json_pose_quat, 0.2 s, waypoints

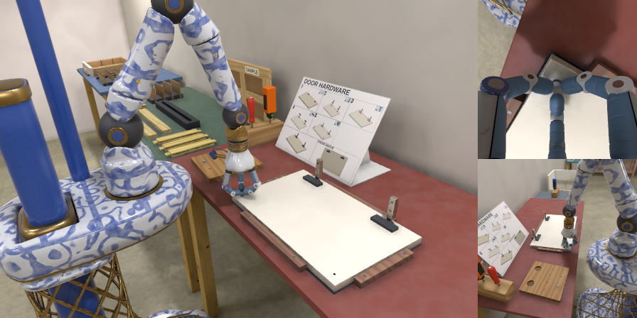R 352 -81 35, 0 0 -100, 100 2 0, 11, tips 0 -14 133, 12 6 133, -12 7 133. Base. Camera -91 -928 610, 42 80 -43, 87 -49 -8
{"arm": {"position": [0.352, -0.081, 0.035], "rotation": [0.001, -0.700, -0.714, 0.001], "gripper": 0.011, "thumb": [0.000, -0.014, 0.133], "index": [0.012, 0.006, 0.133], "middle": [-0.012, 0.007, 0.133]}, "base": [0.000, 0.000, 0.000]}

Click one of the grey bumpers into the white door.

{"arm": {"position": [0.352, -0.082, 0.035], "rotation": [-0.002, -0.700, -0.714, -0.003], "gripper": 0.002, "thumb": [0.000, -0.009, 0.133], "index": [0.007, 0.004, 0.133], "middle": [-0.007, 0.005, 0.133]}}
